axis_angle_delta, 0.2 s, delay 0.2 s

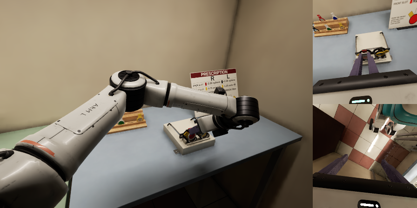R 346 -273 318, 0 0 -100, 0 100 0, 128. L 604 324 111, 26 66 -71, 93 -37 0, 18. Base. Head 46 26. Camera 134 66 477, 63 65 -43, 72 -70 0

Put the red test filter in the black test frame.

right position: 0.0 0.0 0.0
left position: 0.0 0.0 -0.9; rotation: -0.16 -0.09 -0.98 0.1; gripper: 0.0
base: 0.0 0.0 0.0
